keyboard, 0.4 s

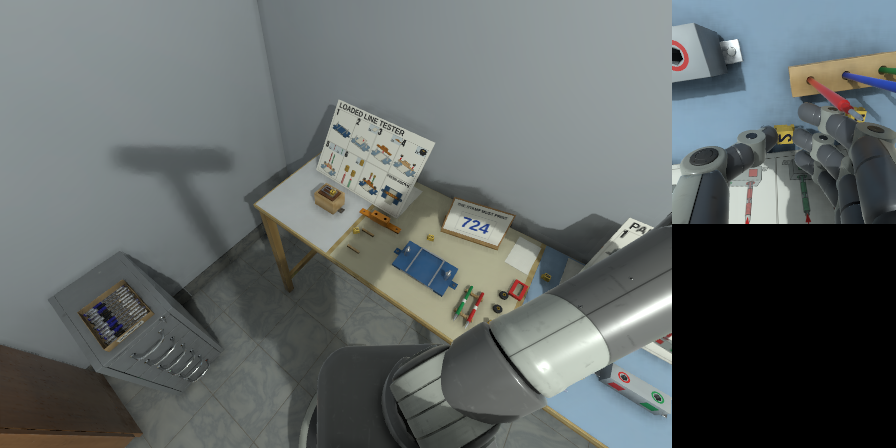R 721 796 258, 0 100 0, -65 0 76, 14, tips 0 -19 175, 30 23 178, 0 19 178, -30 25 178. Base. Camera 846, 0 79 61, 100 0 0

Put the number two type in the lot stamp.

> a8 r37 w18 x14
